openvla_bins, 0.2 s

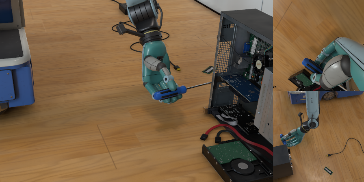R 89 2 1018, 47 57 -68, -18 81 55, 18, tips 18 38 148, 25 75 149, 4 74 149, -14 72 145, -33 70 130. Camera 573, 3 -88 -47

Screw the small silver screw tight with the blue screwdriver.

127 129 128 116 131 122 8 128 128 128 128 128 128 128 128 128 128 128 128 128 128 128
